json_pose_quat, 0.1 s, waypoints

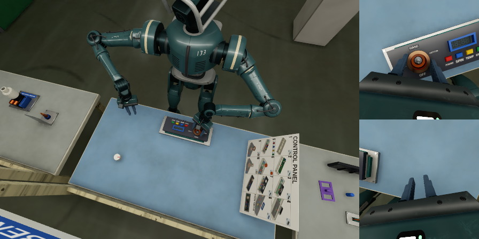R 366 -294 925, 31 14 -94, 44 -90 0, 24. L 358 131 883, 29 -16 -94, -50 -87 -1, 56. Base. Camera 717 140 1873, -37 -13 -92, -27 96 -2
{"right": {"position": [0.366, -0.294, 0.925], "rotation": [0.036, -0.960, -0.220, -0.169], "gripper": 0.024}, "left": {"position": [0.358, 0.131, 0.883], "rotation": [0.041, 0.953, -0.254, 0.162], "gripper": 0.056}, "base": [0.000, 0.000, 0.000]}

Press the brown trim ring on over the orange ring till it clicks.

{"left": {"position": [0.358, 0.131, 0.881], "rotation": [0.039, 0.953, -0.254, 0.160], "gripper": 0.050}}
